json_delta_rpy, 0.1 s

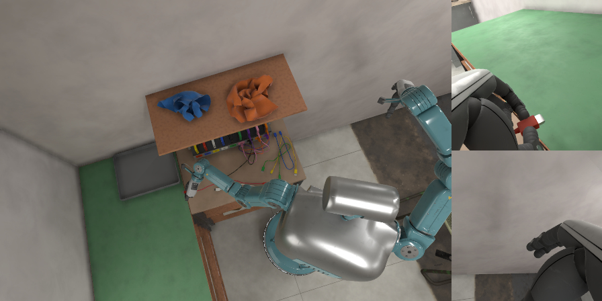R 473 -22 654, 0 0 -100, 100 0 0, 96, tips 15 -12 123, 21 106 124, 4 106 125. L -49 712 46, -18 47 -87, 93 37 0, 4, tips 18 -33 106, 19 -60 108, 6 -45 63. Base. Camera -202 248 1653, 27 21 -94, 39 -92 -9

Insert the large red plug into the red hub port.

{"left": {"position": {"x": -7.4, "y": 4.9, "z": 22.1}, "rotation": {"roll": 0.0, "pitch": 0.2, "yaw": -4.2}, "grip": 0.00}}
